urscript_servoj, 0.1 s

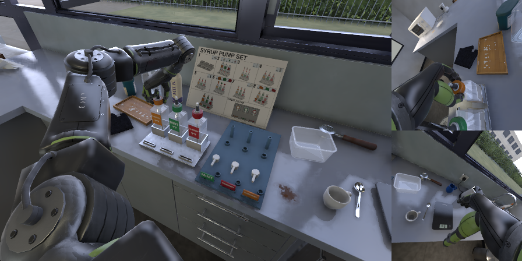R joints 99 23 -62 80 -119 99 -132, 585 -108 371, 0 0 -100, 100 0 0, 96, tips 15 -12 123, 21 106 124, 4 106 125, -13 107 122, -28 104 102. L joints 109 67 -118 64 71 -108 126, 401 642 174, 0 0 -100, 71 -70 0, 29, tips 15 -24 124, 24 -67 126, 6 -69 125, -10 -40 63, -21 -39 57. Torso joints 449. Base. Head 48 41. Camera 81 66 577, 50 56 -66, 74 -67 0
servoj([1.7228, 0.4056, -1.0855, 1.3900, -2.0697, 1.7344, -2.3106]) # right
rq_move(0) # right
set_thumb([0.015, -0.012, 0.123]) # right
set_index([0.021, 0.106, 0.124]) # right
set_middle([0.004, 0.106, 0.125]) # right
set_ring([-0.013, 0.107, 0.122]) # right
set_little([-0.028, 0.104, 0.102]) # right
servoj([1.9104, 1.1766, -2.0550, 1.1110, 1.2472, -1.8783, 2.2021]) # left
rq_move(178) # left
set_thumb([0.015, -0.024, 0.124]) # left
set_index([0.024, -0.067, 0.126]) # left
set_middle([0.006, -0.069, 0.125]) # left
set_ring([-0.010, -0.040, 0.063]) # left
set_little([-0.021, -0.039, 0.057]) # left
set_torso([0.449])
set_base([0.000, 0.000, 0.0000])
set_head([0.8398, 0.7123])

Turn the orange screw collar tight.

servoj([1.7227, 0.4059, -1.0853, 1.3917, -2.0696, 1.7351, -2.3097]) # right
servoj([1.9231, 1.1986, -2.0554, 1.1543, 1.2180, -1.8591, 2.1571]) # left
rq_move(218) # left
set_thumb([0.018, -0.051, 0.116]) # left
set_index([0.022, -0.052, 0.122]) # left
set_middle([0.006, -0.057, 0.121]) # left
set_ring([-0.010, -0.040, 0.061]) # left
set_little([-0.020, -0.040, 0.055]) # left
set_base([0.000, 0.000, -0.0002])
